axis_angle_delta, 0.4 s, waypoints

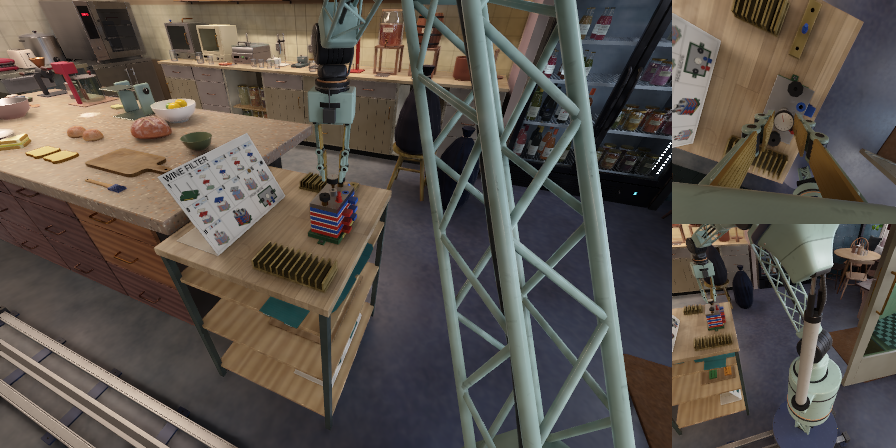R 839 -32 1061, 0 0 -100, -42 -91 0, 38. Base. Head -16 37. Camera 63 186 1465, 77 -23 -60, -28 -96 0

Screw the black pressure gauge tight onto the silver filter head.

position: 0.2 -0.2 -1.5; rotation: -0.22 -0.98 0.00 0.4; gripper: 3.4
base: 0.0 0.0 0.0
head: 0.1 0.0
